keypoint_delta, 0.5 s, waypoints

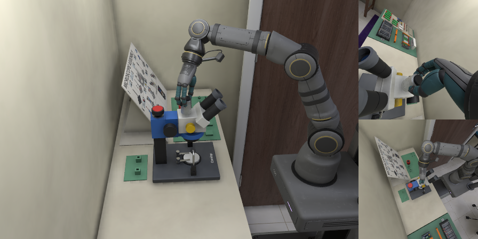R 14 511 849, 0 100 -2, -53 -2 -85, 27, tips 12 21 104, 20 60 105, 6 60 105. Base. Camera 1597, -1 57 82, 100 2 0

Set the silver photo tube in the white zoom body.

R502501499500500476493501526t503522493i498488497m499489497 B500500500
